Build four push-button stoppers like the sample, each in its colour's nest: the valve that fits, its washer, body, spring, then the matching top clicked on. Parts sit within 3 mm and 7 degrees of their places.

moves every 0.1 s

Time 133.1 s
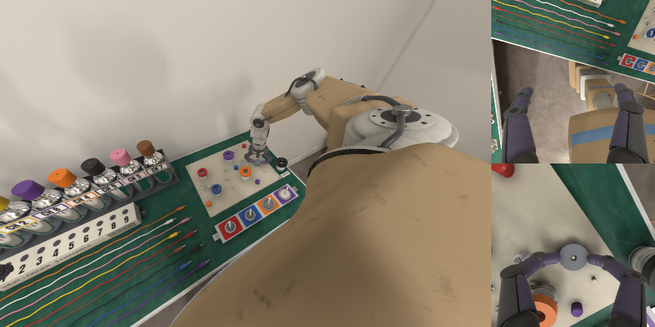C551 R516664385502599513599500484037t500474631i500528632e546554354 L417554240500600500565500576126t500575646i500426647e403485188 E451551

Rt500501499i500497499
Rt500503498i500493497
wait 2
R500498498i500494498
R500493498
R500486498
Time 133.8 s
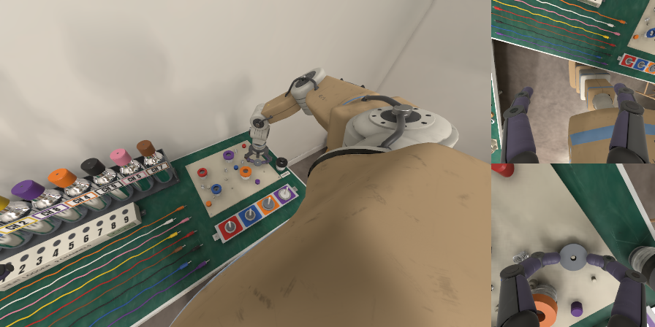C551 R516664385502599513599500484036t500474630i500526631e546554354 L417554240500600500565500576126t500575646i500426647e403485188 E451551

R502476496
R505469491
R512465480t500505498i500493497
R520467468
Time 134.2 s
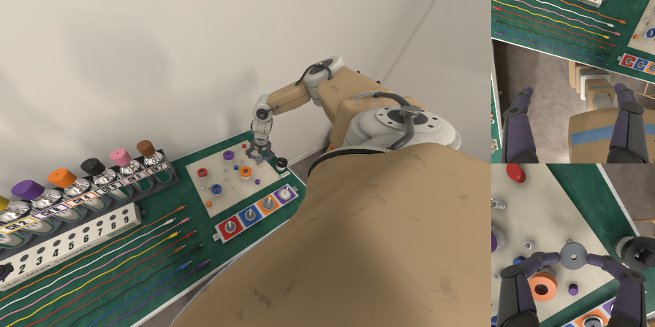C551 R518652381502599513599500484036t500474630i500527631e555547355 L417554240500600500565500576126t500575646i500426647e403485187 E451551

R526475458t500506498i500491497
R529485452
R529493451
R530497451
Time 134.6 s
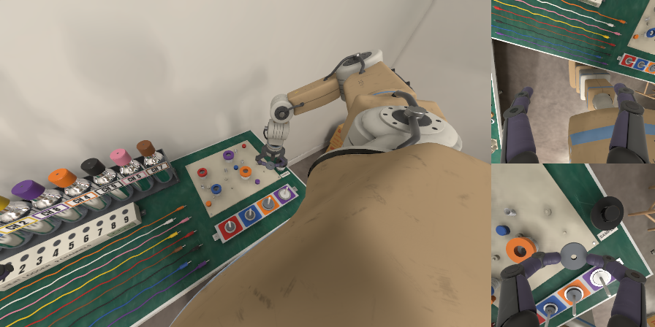C551 R528646365502599513599501484035t500474630i500527631e571543351 L417554240500600500565500576126t500575646i500426647e403485188 E451551

R530499451
R528500454
R524501460499500500500
R518502470
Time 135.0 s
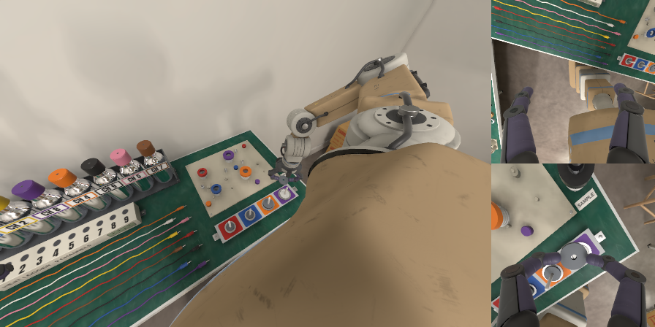C551 R541646344502599513599500484035t500474630i500526631e582544346 L417554241500600500565500576126t500575646i500426647e402485188 E451551

R511504481
R505504491
R502503497
hold
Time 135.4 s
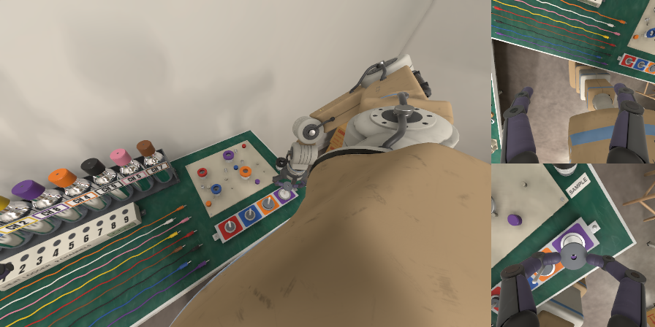C551 R544648339502599512599500484035t500474630i500526631e583544345 L417554241500600500565500576126t500575646i500426647e402485188 E451551

hold
R500498499
hold
R499499499
R499501499
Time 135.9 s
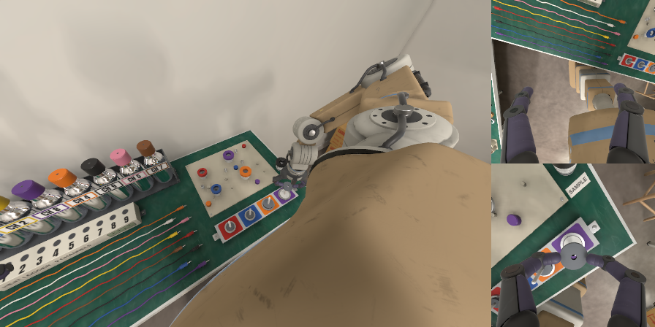C551 R544648339502599512599500484035t500474630i500526631e583544345 L417554241500600500565500576126t500575646i500426647e402485188 E451551

R499504499
R500507499
R500513499
R500518499
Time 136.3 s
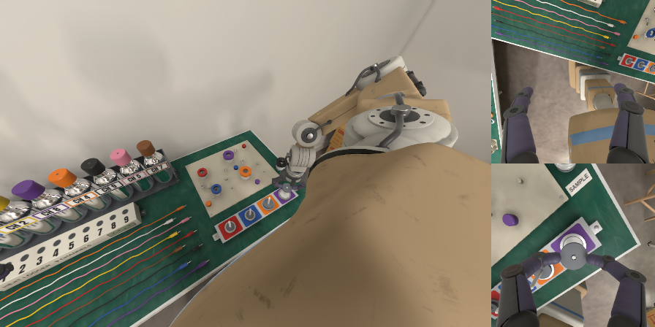C551 R544652339502599512599500484035t500474630i500526631e581546346 L417554241500600500565500576126t500575646i500426647e402485188 E451551

R500521499
R500521498
R500517498
R500511499
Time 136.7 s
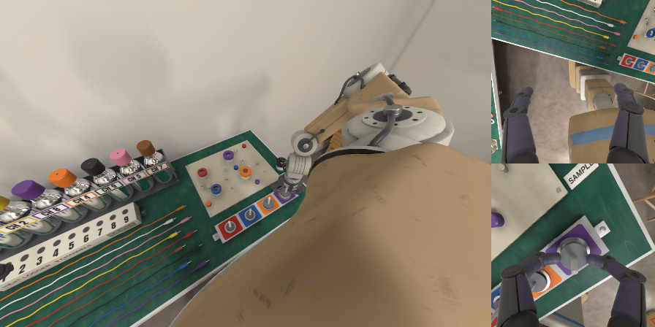C551 R543660339502599512599500484035t500474630i500526631e577550348 L417554241500600500565500576126t500575646i500426647e402485188 E451551

R500505499
hold
hold
hold
R501497499t500503499i500496499
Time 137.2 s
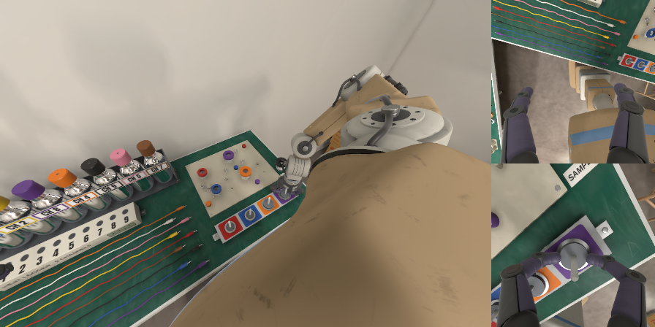C551 R543663339502599512599500484035t500474630i500526631e576551348 L417554241500600500565500576126t500575646i500426647e402485188 E451551

Rt500499500i500499500
R500497499t500498500i500502500
R500496498t500495500i500505500
R500486498500499500500t500493502i500511506
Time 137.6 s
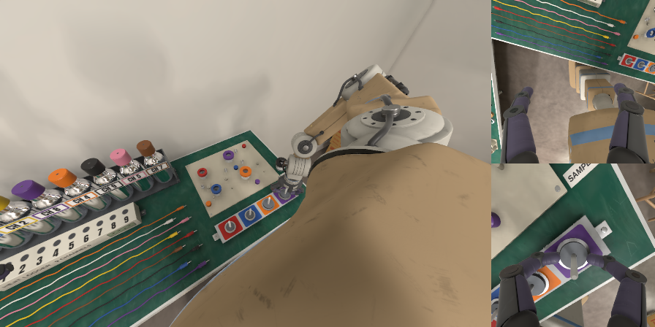C551 R544662339502599512599500484039t500472630i500528631e577550348 L417554241500600500565500576126t500575646i500426647e402485188 E451551

R500475499501499500500t500490508i500510508
R499462500502498500500t500492507
R495456500503496500500
R479467504503496500500
